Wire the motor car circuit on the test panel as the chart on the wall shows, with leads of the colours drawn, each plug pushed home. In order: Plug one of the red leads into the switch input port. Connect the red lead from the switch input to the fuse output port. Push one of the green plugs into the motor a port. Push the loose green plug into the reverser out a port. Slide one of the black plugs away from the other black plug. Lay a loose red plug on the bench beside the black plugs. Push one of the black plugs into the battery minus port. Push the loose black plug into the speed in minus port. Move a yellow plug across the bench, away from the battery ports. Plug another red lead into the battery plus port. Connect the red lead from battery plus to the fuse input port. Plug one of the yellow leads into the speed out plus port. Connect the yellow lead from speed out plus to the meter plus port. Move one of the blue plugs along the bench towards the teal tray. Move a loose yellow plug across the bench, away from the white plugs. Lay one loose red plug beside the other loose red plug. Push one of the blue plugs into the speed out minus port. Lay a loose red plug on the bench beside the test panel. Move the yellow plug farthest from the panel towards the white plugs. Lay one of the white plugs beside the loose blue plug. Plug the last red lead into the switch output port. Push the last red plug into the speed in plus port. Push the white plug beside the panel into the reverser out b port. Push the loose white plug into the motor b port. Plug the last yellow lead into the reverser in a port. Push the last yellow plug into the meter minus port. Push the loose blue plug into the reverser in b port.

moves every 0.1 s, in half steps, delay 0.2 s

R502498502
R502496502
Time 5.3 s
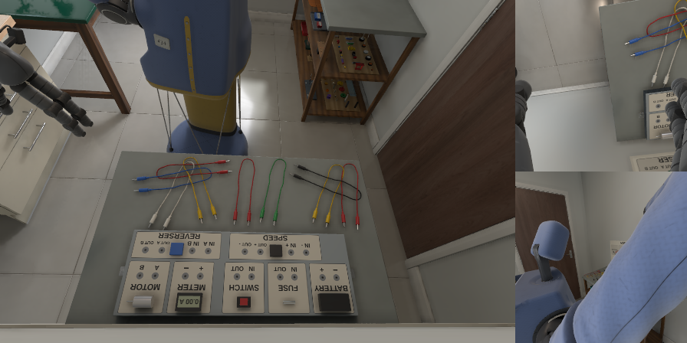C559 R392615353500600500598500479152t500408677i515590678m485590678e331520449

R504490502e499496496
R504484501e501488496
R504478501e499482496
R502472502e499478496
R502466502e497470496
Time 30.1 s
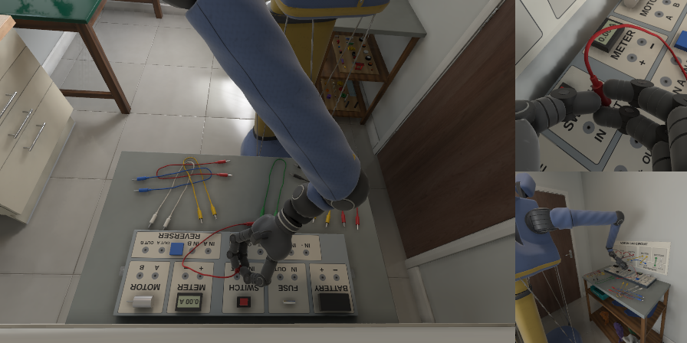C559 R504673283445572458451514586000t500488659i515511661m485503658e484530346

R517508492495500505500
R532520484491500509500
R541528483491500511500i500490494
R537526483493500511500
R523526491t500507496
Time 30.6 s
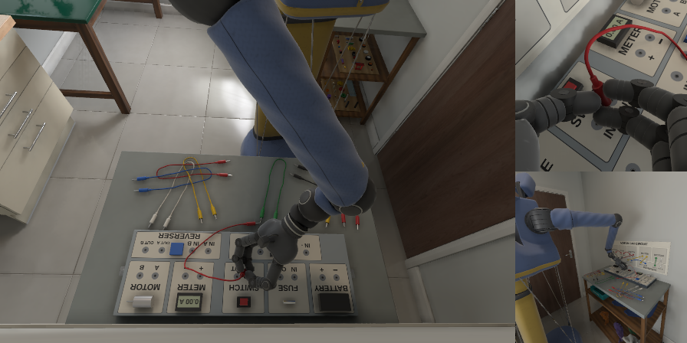C559 R508676281442568455451515586000t500488659i515511661m485503658e491534345

R510522499498498502500t500506496
R502512502
hold
hold
hold
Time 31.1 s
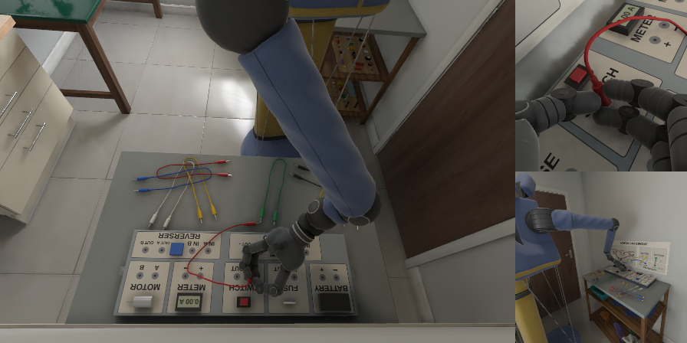C559 R512683278440564453450515585000t500488659i515511661m485502658e501542343

hold
hold
R502496502
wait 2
R504498502
R504502502
R502504502
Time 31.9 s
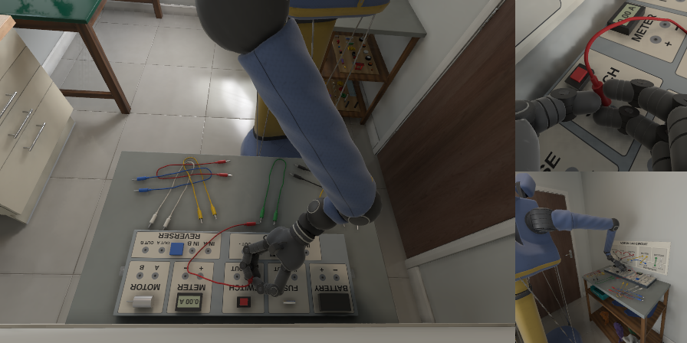C559 R512683278440564453450515585000t500488659i515511661m485502658e501542343

R500504500
R500502500
R500502502
R500502502m500501500
R502502502
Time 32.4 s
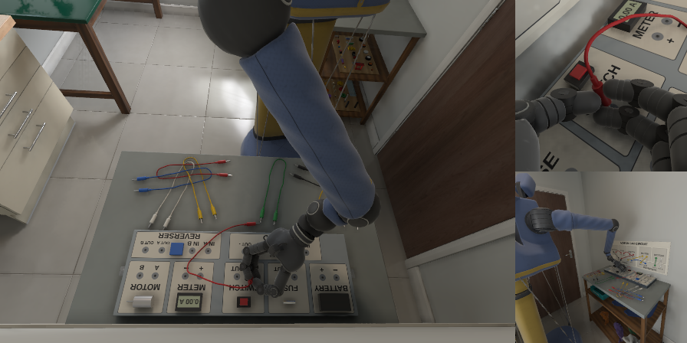C559 R513684278440564453450515585000t500488659i515511661m485502658e502543343

R502502502
R502496502t500507495i500489493m500499500
Rt500508495
hold
hold
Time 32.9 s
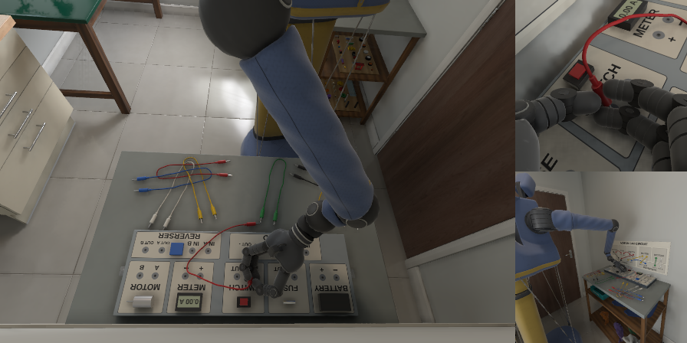C559 R512685278440564453450515585000t500488659i515511660m485503657e502544343

hold
hold
R501496504t500506497i500490494m500501501
R501500504
R501502504498502500500m500499500
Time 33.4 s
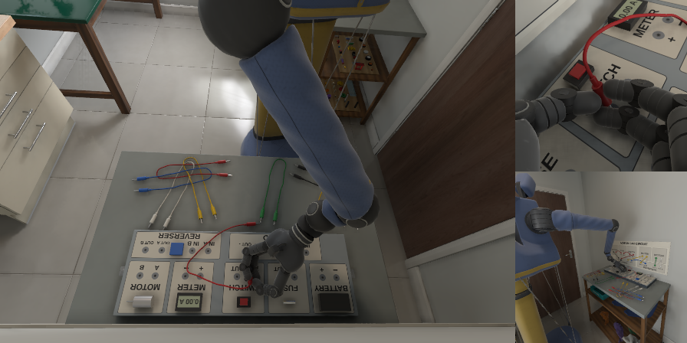C559 R512685278440564453450515585000t500488659i515511660m485502657e502544343

R503500506501504494500t500506496
R505498509504506486500t500507496i500489493m500499499
R503498510504508482500t500508495m500498499
R503498510506508483500t500509495i500488493
R505500511506508483500m500498499
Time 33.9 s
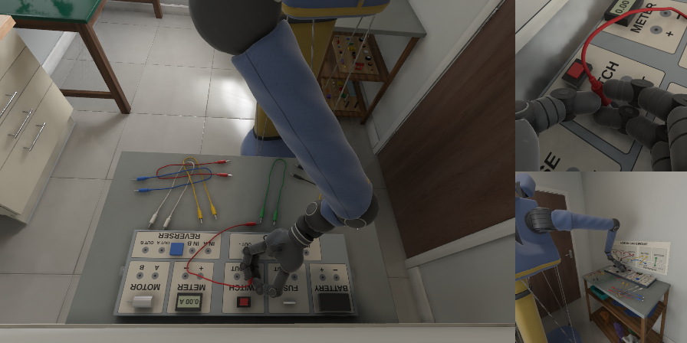C559 R513685278442569456454518587000t500488659i515511660m485502657e499543344

R507500511506508483500i500488492
R507500511507508481500
R507500511507508481500
R505500511504508482500
R507500511504508482500
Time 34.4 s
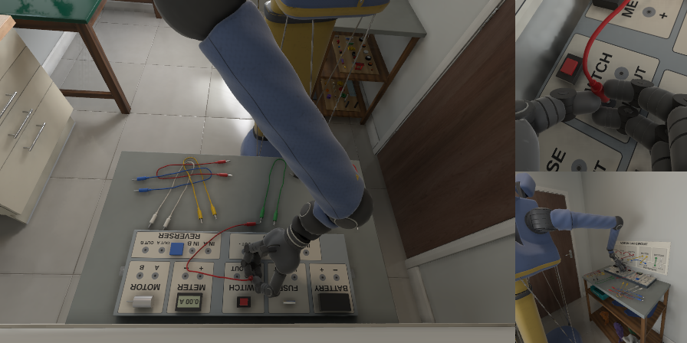C559 R513685280451579464464520591000t500488659i515511661m485501657e488540345

R507500511507508481500
R507498509507506481500
hold
hold
hold
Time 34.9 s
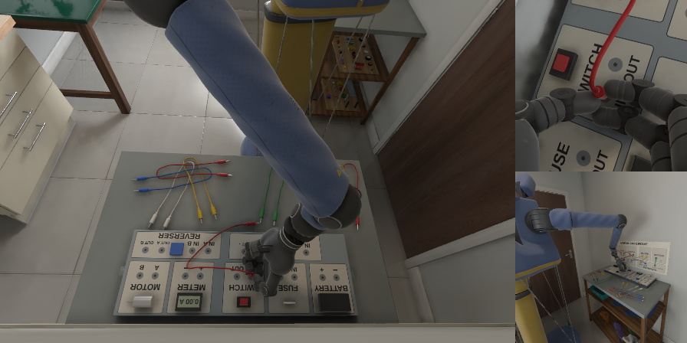C559 R514685281462587470473520594000t500487660i515512661m485501657e476538348

hold
hold
hold
hold
hold
hold
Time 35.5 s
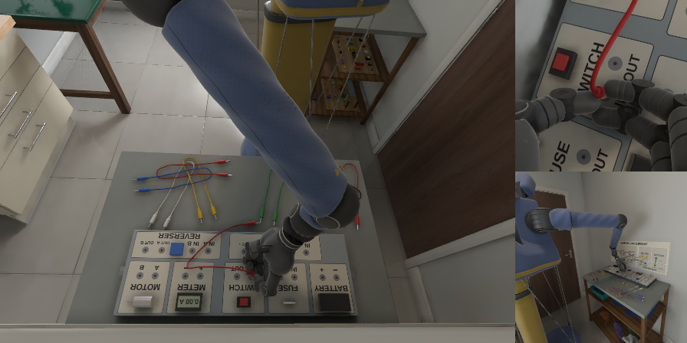C559 R514685281462588470473520594000t500487660i515512660m485501657e475538349

hold
R503500506502502496500t500512492i500486492m500497498
R503502506505502495500t500517488i500482489m500494496e485522506
R501506506507500495500m500493496e477528509
R501512504507496491500t500518487i500480488m500493495e474532511
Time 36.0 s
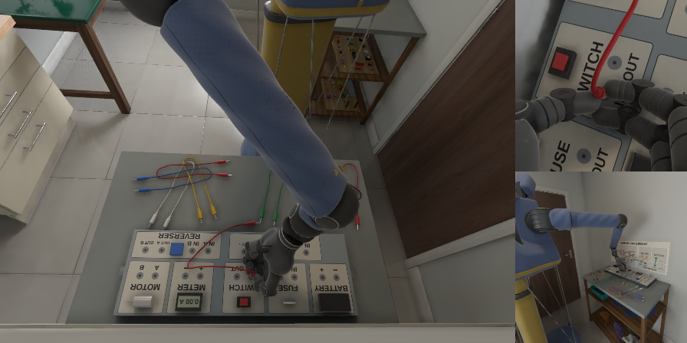C559 R514685281463588471474520594000t500487660i515512660m485501657e475538349

R501516506512494487500m500494496
R501514506514494486500
R503518506514494484500
R501520506514494484500
R501520506512496487500
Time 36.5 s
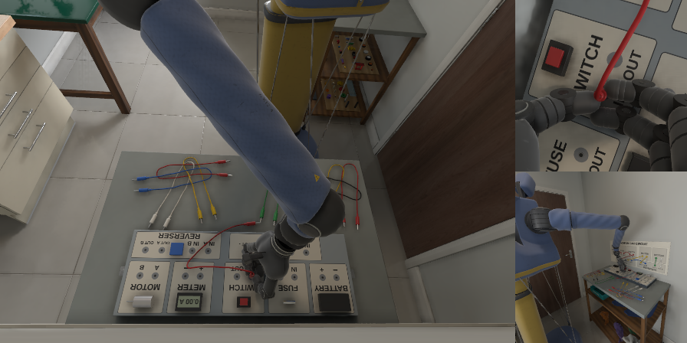C559 R514687281473594479472514595000t500488659i515512660m485499656e468542351

R503518508507498493500i500482491
R503518508504498497500
hold
hold
hold
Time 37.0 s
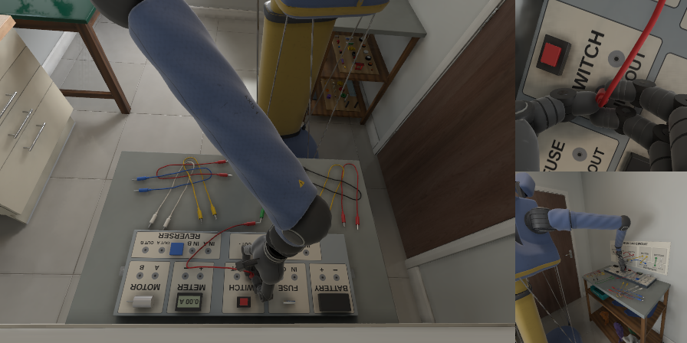C559 R514689281480597484471509595000t500488658i515513661m485499656e464543353

R505510511t500513492i500486493m500496497
R505506511t500505498i500495498m500499499
R503498510t500499500i500501500m500501500
R503490510500500498500t500498500i500502500m500502500
R503476508t500497500i500504500m500504500
R503462506t500497499i500504499m500505500
